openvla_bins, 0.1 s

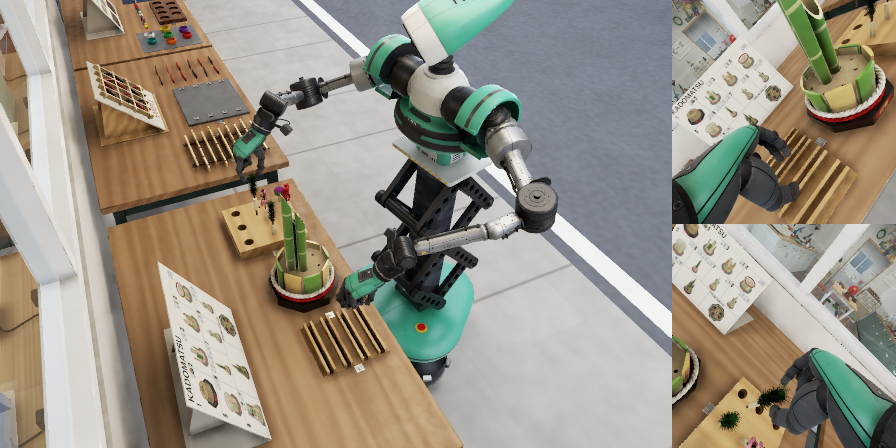R -250 -145 1578, 1 74 67, -83 38 -40, 20, tips 15 22 124, 15 70 125, 7 44 63, -10 43 56, -22 41 51. L 57 208 1427, -1 74 67, 100 -4 6, 37, tips 15 -21 124, 24 -73 125, 7 -72 125, -10 -40 66, -21 -39 60. Base. Camera 1241, 0 -74 -67

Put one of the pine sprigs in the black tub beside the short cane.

138 138 116 128 124 124 14 128 128 128 128 128 128 128 128 128 128 128 128 128 128 128 128 128 128 128 128 128 98 128 128 128 128 128 128 128 128 128 128 128 128 128 128 128 128 128 128
